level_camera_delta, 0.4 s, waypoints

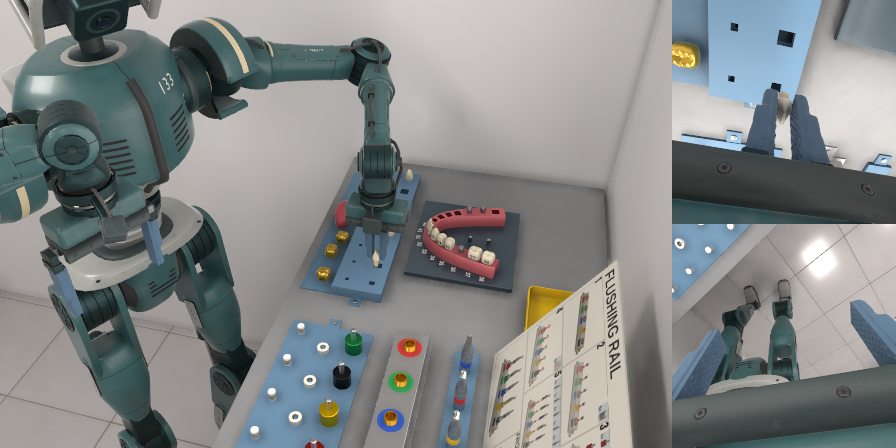R -295 553 605, 0 100 0, -67 0 -75, 110. L 57 827 967, 1 100 -1, 96 -1 -30, 13. Base. Camera 923, -2 62 79, 100 3 0

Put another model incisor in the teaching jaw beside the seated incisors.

R500500500 L597476617501512500487
